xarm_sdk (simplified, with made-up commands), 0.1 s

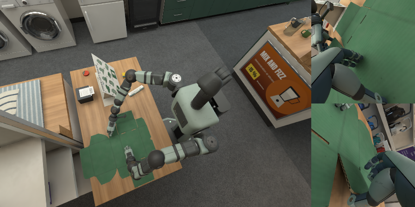R 583 -147 19, 31 10 -95, 43 87 24, 27, tips 13 12 90, 13 67 91, 5 37 63, -9 34 56. L 492 67 12, 5 -2 -100, 0 100 -2, 81, tips 13 11 102, 18 -89 104, 3 -93 105, -11 -90 102. Base. Camera 452 197 1197, -23 -35 -91, -93 36 9
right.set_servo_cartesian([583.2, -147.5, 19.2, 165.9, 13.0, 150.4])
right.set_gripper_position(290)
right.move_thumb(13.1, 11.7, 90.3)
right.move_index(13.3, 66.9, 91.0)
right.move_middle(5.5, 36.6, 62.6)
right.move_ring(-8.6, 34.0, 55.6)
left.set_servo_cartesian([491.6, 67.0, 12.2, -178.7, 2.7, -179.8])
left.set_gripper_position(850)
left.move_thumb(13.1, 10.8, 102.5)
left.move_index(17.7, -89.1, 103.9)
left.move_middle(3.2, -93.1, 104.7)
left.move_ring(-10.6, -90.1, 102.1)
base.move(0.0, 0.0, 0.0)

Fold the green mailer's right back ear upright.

right.set_servo_cartesian([585.0, -131.4, 39.3, 166.0, 12.9, 150.4])
right.set_gripper_position(286)
right.move_thumb(13.0, 11.6, 90.2)
right.move_index(13.3, 67.0, 91.0)
right.move_middle(5.7, 36.6, 62.7)
right.move_ring(-8.6, 34.0, 56.2)
left.set_servo_cartesian([487.9, 73.5, -3.6, -180.0, 1.7, -179.5])
left.set_gripper_position(783)
left.move_thumb(16.4, 5.4, 103.9)
left.move_index(17.7, -89.2, 103.8)
left.move_middle(4.3, -70.2, 106.7)
